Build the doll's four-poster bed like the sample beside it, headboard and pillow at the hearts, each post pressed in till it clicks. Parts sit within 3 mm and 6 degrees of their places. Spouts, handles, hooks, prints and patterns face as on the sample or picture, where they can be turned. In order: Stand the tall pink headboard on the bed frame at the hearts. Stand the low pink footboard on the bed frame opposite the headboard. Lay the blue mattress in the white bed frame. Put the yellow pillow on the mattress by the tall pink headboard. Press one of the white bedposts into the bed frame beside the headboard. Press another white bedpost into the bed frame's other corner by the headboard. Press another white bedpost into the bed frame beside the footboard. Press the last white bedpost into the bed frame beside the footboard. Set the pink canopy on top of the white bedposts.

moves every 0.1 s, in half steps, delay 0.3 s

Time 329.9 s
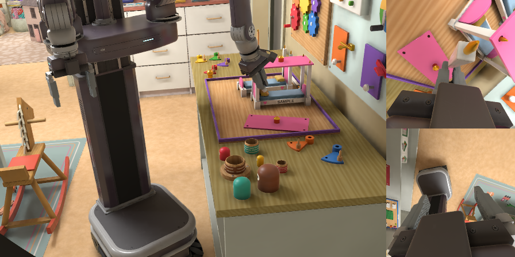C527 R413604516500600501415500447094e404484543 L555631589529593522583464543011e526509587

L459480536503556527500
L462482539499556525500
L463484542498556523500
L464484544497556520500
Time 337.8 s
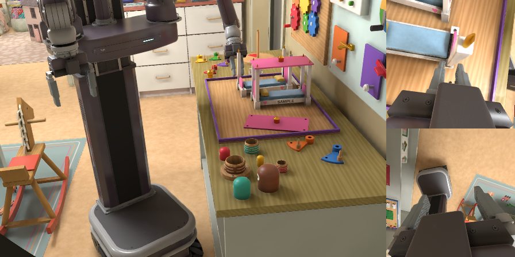C527 R413604516500600501415500447094e404483543 L544648667505580441400500492024e517541678

Re499500504 L484400509505500493500e473406488
Re499500502 L483394500e477398487
L481394489
L480398478497502503500
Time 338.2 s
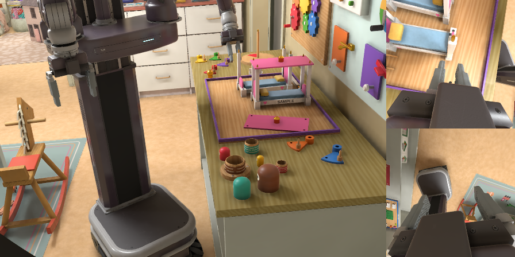C527 R413603517500600501415500447094e404484543 L541629674509582444401505491024e512523679

L480412463496502505500
L478430449493502508500
L478458445
L481484448494500504500
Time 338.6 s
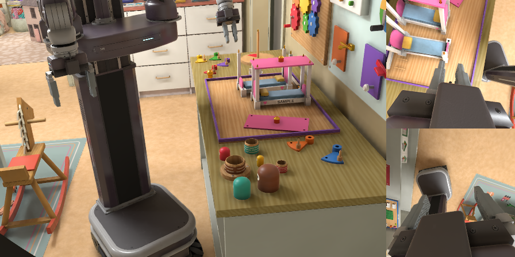C527 R413604517500600501415500447094e404484543 L537608670509582444400505492024e508503674

L485502465
L492510482
hold
L498502499499500502500
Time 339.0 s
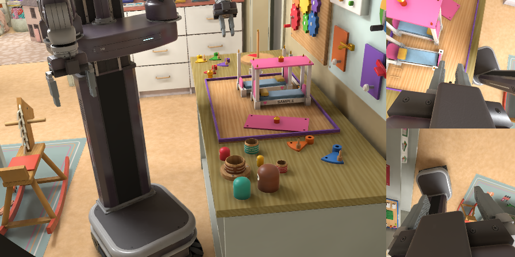C527 R413604516500600501415500447094e404484544 L534603660506581441400501492024e507496670

hold
hold
B499500500
B494504500
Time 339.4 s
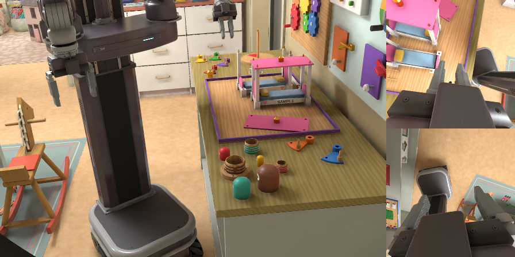C527 R413604517500600501415500447094e404484543 L533604659505580441400500492024e507497670

B483510500
B471517500
B461523501
B453527501
